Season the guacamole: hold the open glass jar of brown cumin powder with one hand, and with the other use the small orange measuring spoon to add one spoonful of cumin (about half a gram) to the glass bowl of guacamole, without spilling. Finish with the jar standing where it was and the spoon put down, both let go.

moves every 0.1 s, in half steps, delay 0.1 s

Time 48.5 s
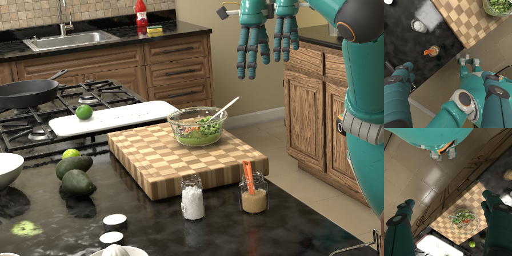C517 R560574654500600501461501408126t500425646i512574647m488574647e587538720 L532570590499600500539500592126t500575645i512426647m488426647e576540537

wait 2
L500506498499496496500
L502514498500488490500
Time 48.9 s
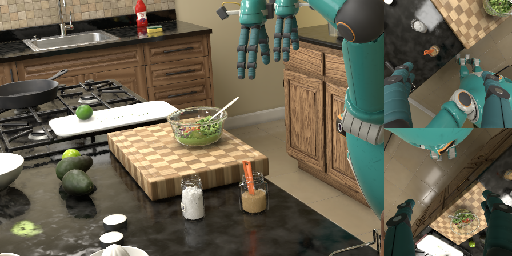C517 R560574654500600501461501408126t500425646i512574647m488574647e587538720 L532570590500600500539500592126t500575645i512426647m488426647e576540536

L503522495500482484500
L505530491499474480500
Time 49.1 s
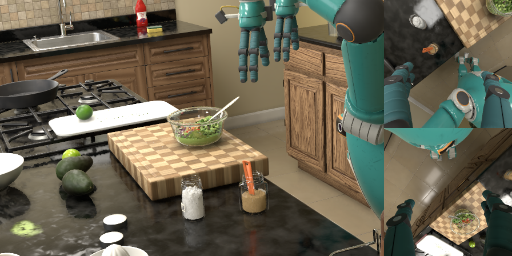C517 R560574654500600501461501408126t500425646i512574647m488574647e587538720 L533572590504600500534498594126t500575645i512426647m488426647e576540537

L509538491498466472500
L510544488495460466500e493498505
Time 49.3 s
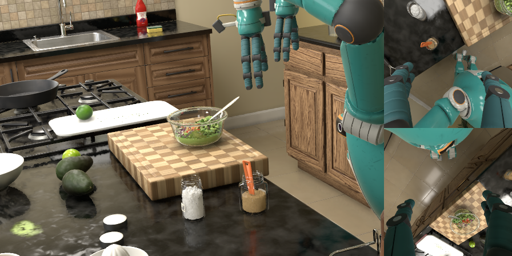C517 R560574654500600501461501408126t500425646i512574647m488574647e587538720 L534576589513599500523497597126t500575645i512426647m488426647e575540536

L514548488492454461500
L518550487489446457500
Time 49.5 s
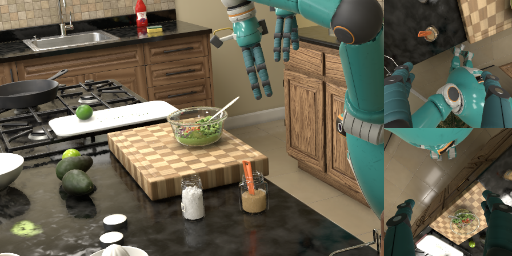C517 R560574654500600501461501408126t500425646i512574647m488574647e587538720 L536582587530595502502497600126t500575645i512426647m488426647e574540537

L522550485487440451500
L524548484484434446500
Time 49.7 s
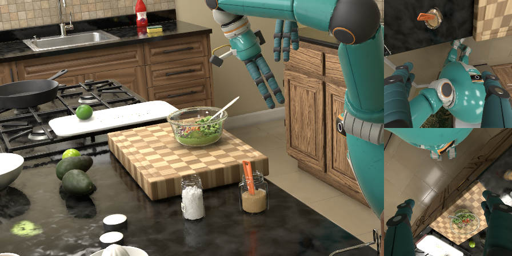C517 R560574654500600501461501408126t500425646i512574647m488574647e587538720 L538586586541591505485502599126t500575645i512426647m488426647e573540537

L528546486479430440500e484506500
L529542490474426435500e484508500
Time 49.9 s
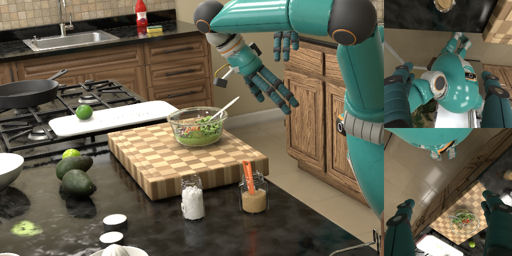C517 R560574654500600501461501408126t500425646i512574647m488574647e587538720 L542591584558581512462514591126t500575645i512426647m488426647e572540538

L527538490469424432500e484508500
L525532490467424426500e486506500
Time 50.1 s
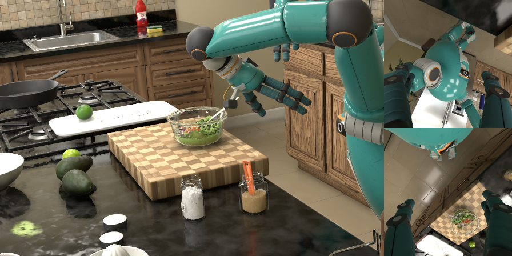C517 R560574654500600501461501408126t500425646i512574647m488574647e587538720 L545595584571566523444534575126t500575645i512426647m488426647e570541538

L521526491464424423500e486506500
L515522492461424417500e486506500
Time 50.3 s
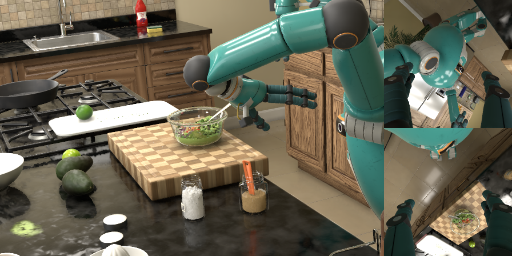C517 R560574654500600501461501408126t500425646i512574647m488574647e587538720 L549598583580544542440566545126t500575645i512426647m488426647e567542538

L507520491461426413500e488506498
L500520490460428411500e490506498
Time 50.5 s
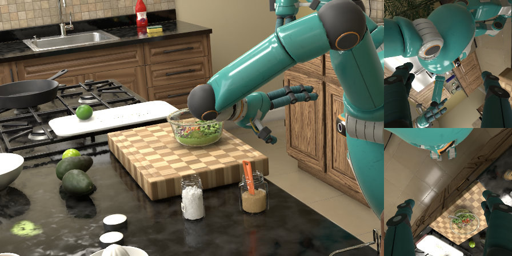C517 R560574654500600501461501408126t500425646i512574647m488574647e587538720 L550600583578529555451583525126t500575645i512426647m488426647e567543538

L492518485464432408500e490506500
L487518482468434408500e492506499
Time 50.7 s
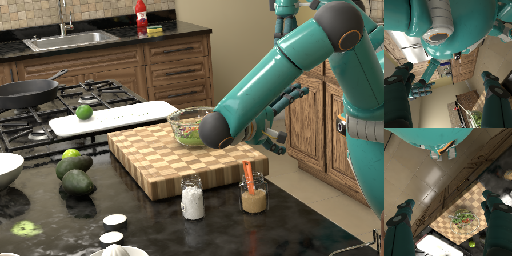C517 R560574654500600501461501408126t500425646i512574647m488574647e587538720 L549601582568513572479598502126t500575645i512426647m488426647e566543537

L482520474472436407500e494506499
L479522469476438409500e494504499
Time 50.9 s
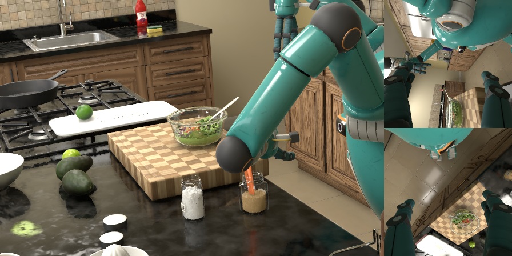C517 R560574654500600501461501408126t500425646i512574647m488574647e587538720 L547603579545499589524596489126t500575645i512426647m488426647e564544537

L476524463483440412500e494504501
L477524457487442417500e496502501
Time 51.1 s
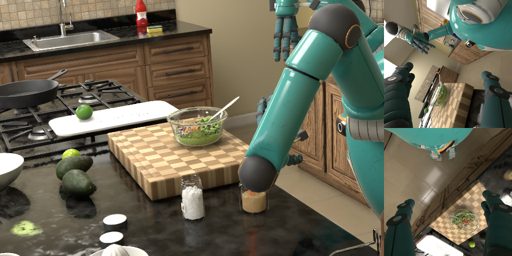C517 R560574654500600501461501408126t500425646i512574647m488574647e587538720 L544605577528495596550586490126t500575645i512426647m488426647e564544537

L480524450492444422500e498502500
L484524448495448428500e498500500
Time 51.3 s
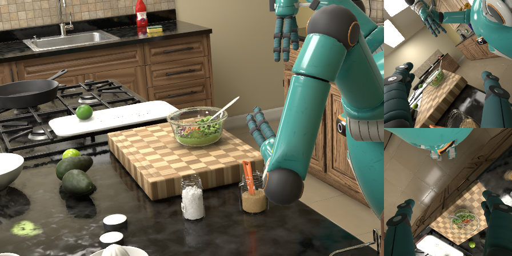C517 R560574654500600501461501408126t500425646i512574647m488574647e586538720 L541608572505494600575566501126t500575645i512426647m488426647e563545537

L490524447498452436500e498500500
L492520447502454443500e498500502
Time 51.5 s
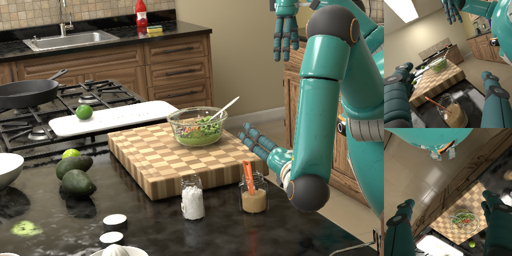C517 R560574654500600501461501408126t500425646i512574647m488574647e587538720 L539610566484497599588545516126t500575645i512426647m488426647e563545537

L496518450503458451500e498500502
L499514454504462459500e498498502
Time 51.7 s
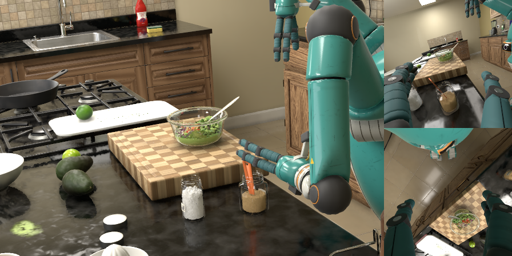C517 R560574654500600501461501408126t500425646i512574647m488574647e587538720 L538613560467501594591526532126t500575645i512426647m488426647e563545538

L500512460503468467500e500498500
L503510465504474473500
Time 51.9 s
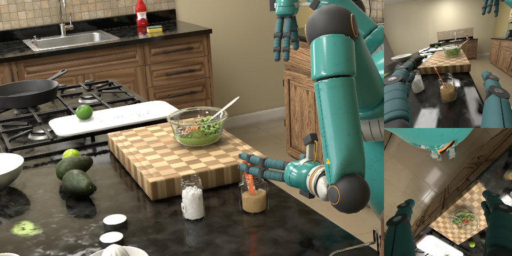C517 R560574654500600501461501408126t500425646i512574647m488574647e587538720 L538614555455506589589512544126t500575645i512426647m488426647e563545538

L502506473503480481500
L502504484502486490500
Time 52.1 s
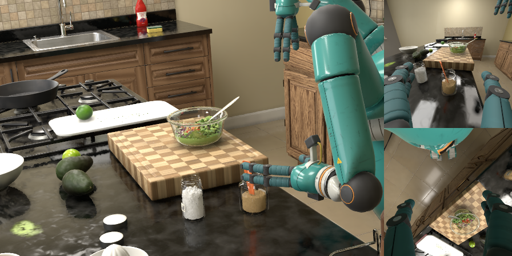C517 R560574654500600501461501408126t500425646i512574647m488574647e587538720 L538616551446509584584502554126t500575645i512426647m488426647e562545538

L501502494501494494500
hold
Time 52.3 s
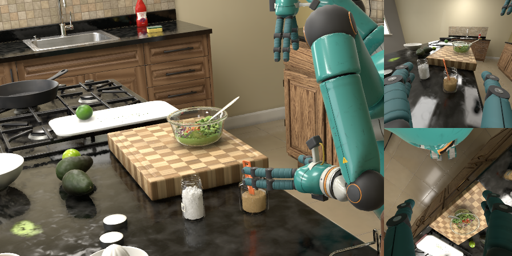C517 R560574654500600501461501408126t500425646i512574647m488574647e587538720 L538616550444510582583500556126t500575645i512426647m488426647e562545538

L500500500
hold
hold
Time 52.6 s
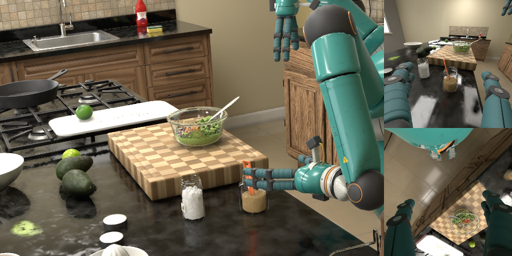C517 R560574654500600501461501408126t500425646i512574647m488574647e587538720 L538616550444511582583500556126t500575645i512426647m488426647e562545538

Rt500507500i500493500m500493500 L496518511t500492500i500508500m500508500
Rt500512500i500488500m500488500 L491538524t500488500i500512500m500512500
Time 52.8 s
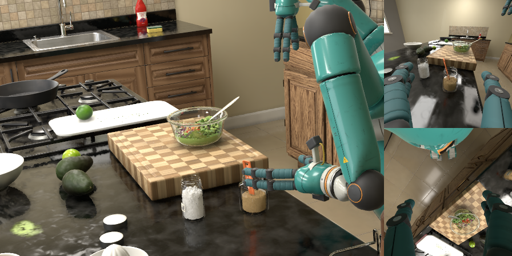C517 R560574654500600501461501408126t500425646i512573647m488573647e587538720 L538616550444511582583500556126t500575646i512426647m488426647e562545538

Rt500511500i500489500m500489500 L487556534t500489500i500511500m500511500
Rt500509499i500490499m500490499 L482566541500498502500t500491500i500511500m500511500
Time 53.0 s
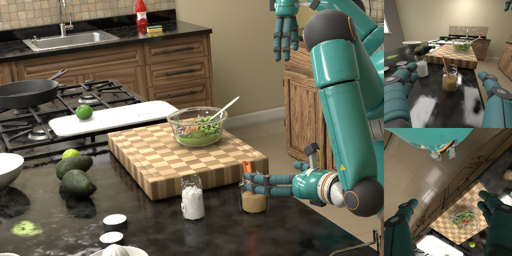C517 R560574654500600501461501408113t500434646i512564647m488564647e587538720 L537621553445510583583500556113t500566646i512436647m488436647e561546536

Rt500507500i500489500m500489500 L478564544t500493500i500511500m500511500
Rt500506500i500489500m500489500 L477556546t500494500i500511500m500511500
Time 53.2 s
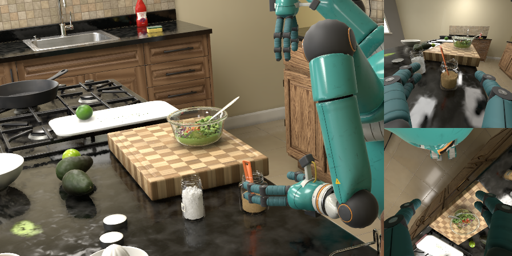C517 R560574654500600501461501408102t500439646i512558647m488558647e587538720 L535629558444509582583500556102t500561646i512441647m488441647e561550533

Rt500506500i500488500m500488500 L473540549t500494500i500511500m500511500
Rt500507500i500489500m500489500 L471526547t500494500i500511500m500511500
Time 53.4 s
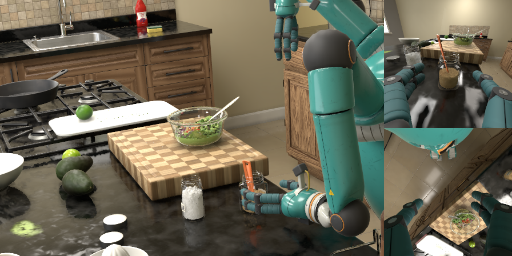C517 R560574654500600501461501408089t500444646i512550647m488550647e587538720 L531635565444509582583500556089t500556646i512450647m488450647e559556529

Rt500507500i500489500m500489500 L473514538t500493500i500511500m500511500
Rt500508500i500488500m500488500 L480508531t500492500i500511500m500511500
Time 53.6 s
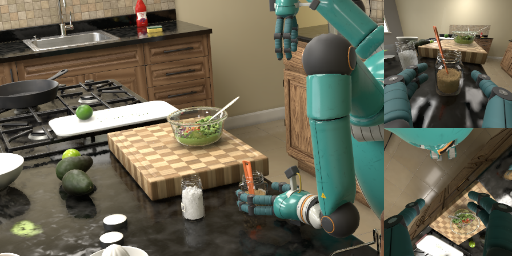C517 R560574654500600501461501408081t500447646i512545647m488545647e587538720 L529636568444509582583500556081t500553646i512455647m488455647e559556528

Rt500509500i500488500m500488500 L491504518t500491500i500512500m500512500
Rt500509500i500488500m500488500 L497502505t500491500i500512500m500512500
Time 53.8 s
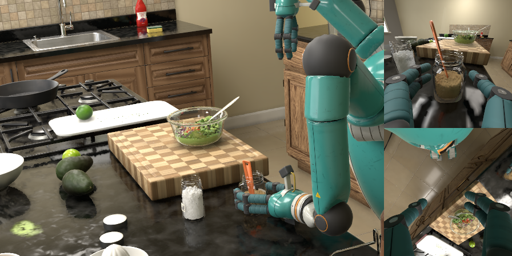C517 R560574654500600501461501408069t500452646i512538647m488538647e587538720 L527637571444510582583500556070t500549646i512461647m488461647e559556528

Rt500509500i500494500m500494500 Lt500491500i500505500m500505500
Rt500510500i500495500m500495500 Lt500491500i500501500m500505500
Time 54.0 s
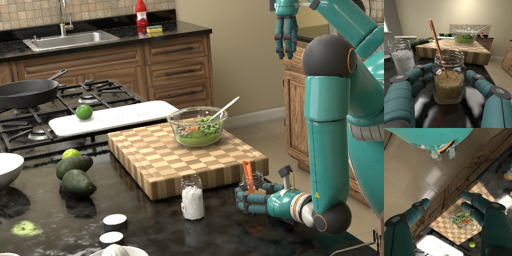C517 R560574654500600501461501408057t500457646i512531647m488531647e587538720 L527637571444510582583500556058t500543646i512468647m488468647e559557528

Rt500512500i500496500m500496500 Lt500489499
Rt500508500i500499500m500499500 Lt500498499i500504499m500503499
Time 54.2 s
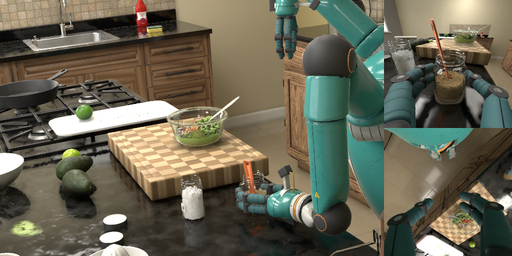C517 R560574654500600501461501408049t500463646i512529647m488529647e587538720 L527637571444510582583500556052t500538646i512468647m488469647e559556528

Rt500508498i500491498m500491498 Lt500486497i500514497m500514497
Rt500504500i500498500m500498500 Lt500474492i500524493m500524492
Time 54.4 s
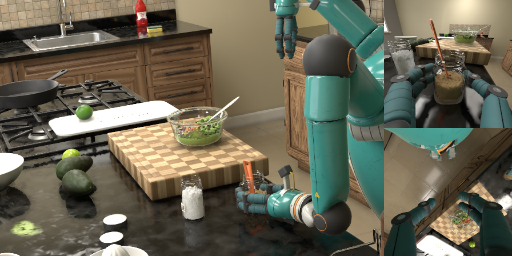C517 R560574654500600501461501408042t500469646i512528647m488528647e587538720 L527637571444510582583500556051t500537646i512469647m488469647e559556528

Rt500510497i500493498m500493498 Lt500466488i500527491m500528490
Rt500501501i500502501m500502501
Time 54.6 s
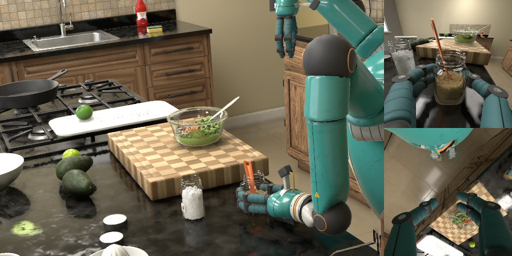C517 R560574654500600501461501408035t500472645i512524646m488524646e587538720 L527637571444510582583500556047t500535645i512471646m488472646e559556528

Lt500465487i500529490m500529490
Rt500497501
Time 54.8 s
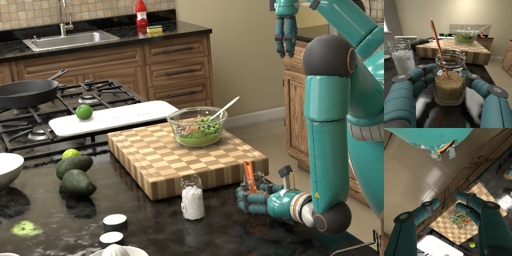C517 R560574654500600501461501408031t500475645i512523646m488523646e587538720 L527637571444510582583500556046t500535645i512471646m488472646e559556528

Ri500502500m500502500
hold
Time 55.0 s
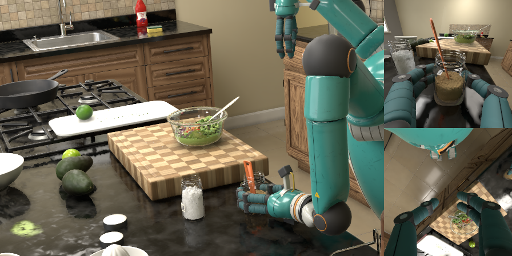C517 R560574654500600501461501408035t500473646i512525647m488525647e587538720 L527637571444510582583500556046t500535645i512471646m488472646e559556528

hold
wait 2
L500496500
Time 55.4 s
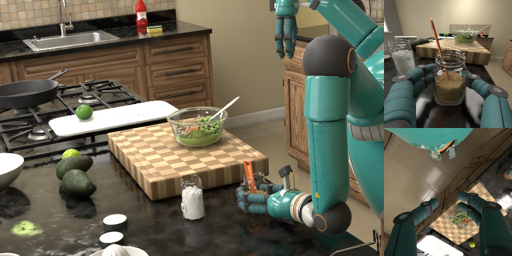C517 R560574654500600501461501408036t500473645i512526647m488526647e587538720 L527637571444510582583500556046t500535645i512471646m488472646e559556528

L500478500
L499458504500502500500
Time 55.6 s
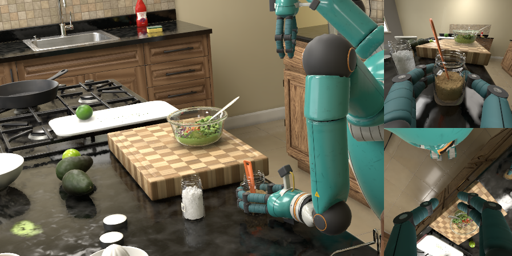C517 R560574653500600501461501408036t500473645i512526647m488526647e587538720 L527635571444510582583500556046t500535645i512471646m488472646e560555529

L487444520496512501500
L473438538492524503500
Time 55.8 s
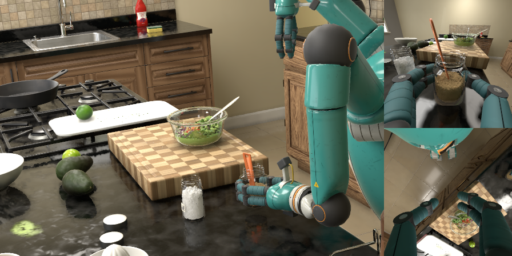C517 R560574654500600501461501408036t500473645i512526647m488526647e587538720 L526630573447511584585501553046t500535645i512471646m488472646e561549533

L463446548493530505500
L461458552490534503500
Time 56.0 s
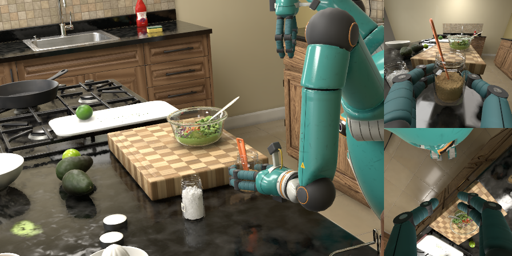C517 R560574654500600501461501408036t500473645i512526647m488526647e587538720 L523625577454512588589503546046t500535645i512471646m488472646e563546536

L462464554490534503500e516484512
L464466554491532505500e521496493
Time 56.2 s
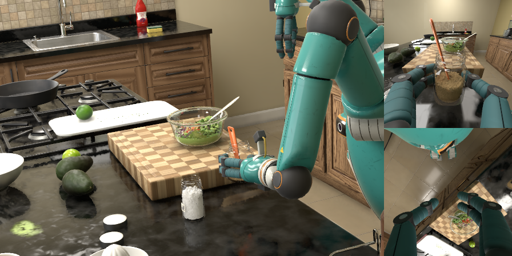C517 R560574654500600501461501408036t500473645i512526647m488526647e587538720 L518620584469516594595507531046t500535645i512471646m488472646e565542540

L468468553489532506500e519506479
L471472551487532506500e512514474
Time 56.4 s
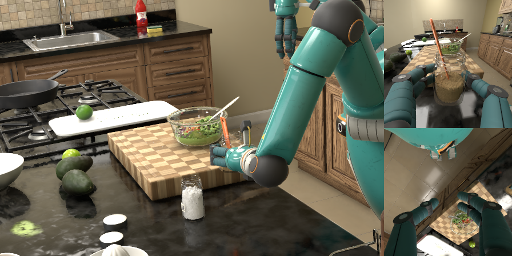C517 R560574654500600501461501408036t500473645i512526647m488526647e587538720 L516618589477518596597509522046t500535645i512471646m488472646e566542539

L473476551487530508500e503524469
R496500499 L476480552487530510500e492530471
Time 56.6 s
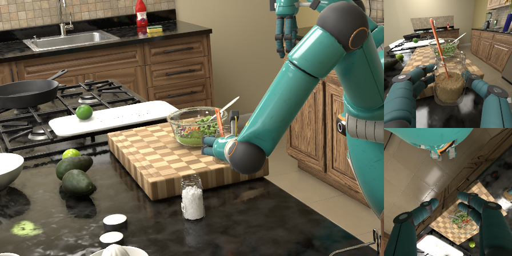C517 R560574654500600501461501408036t500473645i512526647m488526647e587538720 L512615595491524597599513506046t500535645i512471646m488472646e567545534

R479496493494508501500 L478482552485530510500e479526483
R455494485490516503500 L479484552485530510500
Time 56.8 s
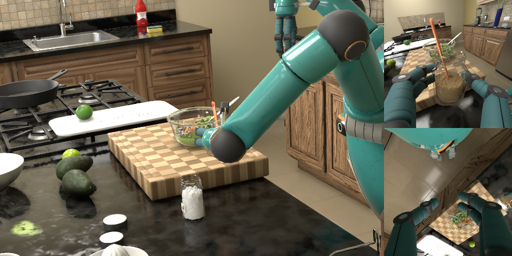C517 R560574653500600500461500408036t500473645i512526647m488526647e586538719 L510613600499527596599517497046t500535645i512471646m488472646e567547533

R434490478485524506500 L481486551485530510500
R419488472481530507500 L481488551483528511500
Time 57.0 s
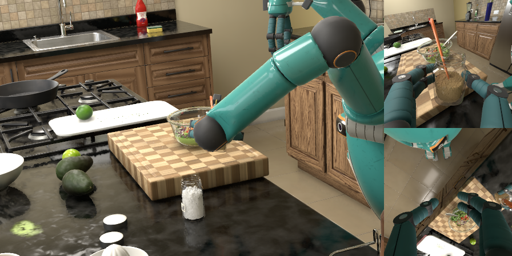C517 R552572650497600494452494413036t500473645i512526647m488526647e584539717 L508611607511534593596521481046t500535645i512471646m488472646e561551532

R410492467479532507500 L483490551484528513500
R407500463481530507500 L483488551486528512500
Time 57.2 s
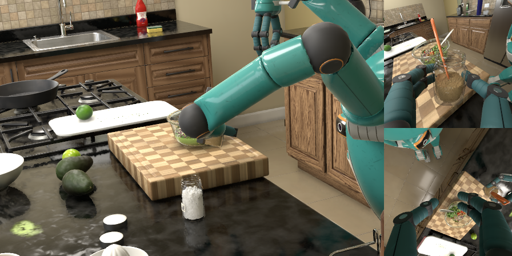C517 R544571648495599489444488418036t500473645i512526647m488526647e583539716 L506611611517539590594522473046t500535645i512471646m488472646e559552533

R405510460481530507500e474516461 L483486551486528512500
R405518458481528507500e474518459 L485486551486528512500
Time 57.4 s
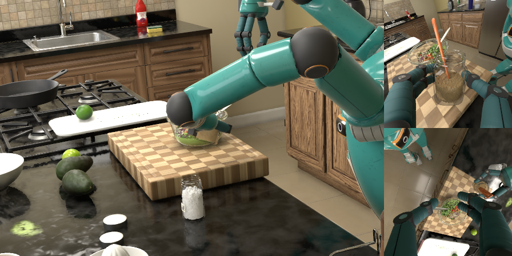C517 R534572643491598482436481426036t500473645i512526647m488526647e580541712 L505610616525545586589525462046t500535645i512471646m488472646e553554535

R405526458483526507500e471524456 L489490548488524512500e463486564
R409532457483524507500 L492492538491518509500e473494547
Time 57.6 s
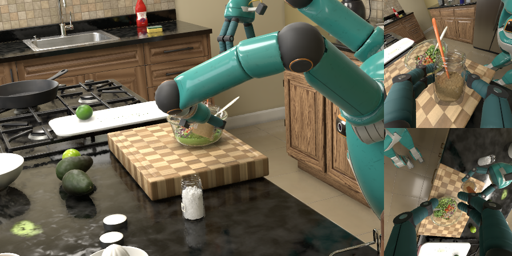C517 R524574639487596477429475434036t500473645i512526647m488526647e577543707 L503609621531551580583526451046t500535645i512471646m488472646e549552542

R421530461487522506500 L495496519495510505500e485500522
R441520469489516506500
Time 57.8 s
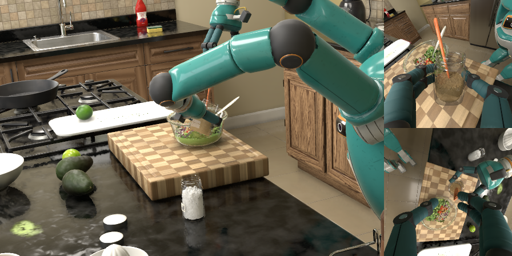C517 R514578634483595473424470442036t500473645i512526647m488526647e574546702 L502608624535554577579527445046t500535645i512471646m488472646e545551547

R469512482495508505500 L502498500
R491504495498504502500
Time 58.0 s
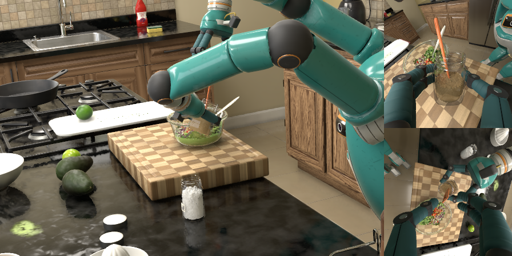C517 R508580631480594471422467448036t500473645i512526647m488526647e571550697 L502608624535555576579527445046t500535645i512471646m488472646e545551548

hold
hold
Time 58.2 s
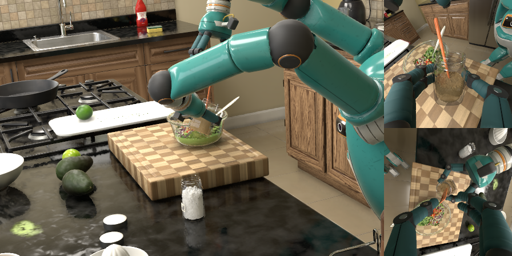C517 R508579631480593471421467448036t500473645i512526647m488526647e571549697 L502608625535555576579527445046t500535645i512471646m488472646e545551548

hold
R500500500
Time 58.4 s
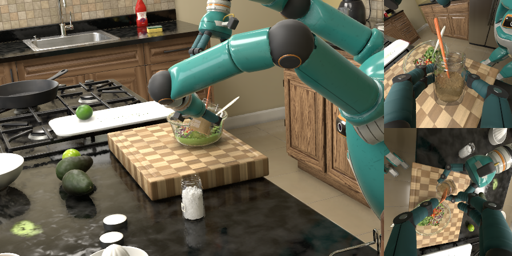C517 R508579631480593471421466448036t500473645i512526647m488526647e571549697 L502608624535554576579527445046t500535645i512471646m488472646e545551548

hold
hold
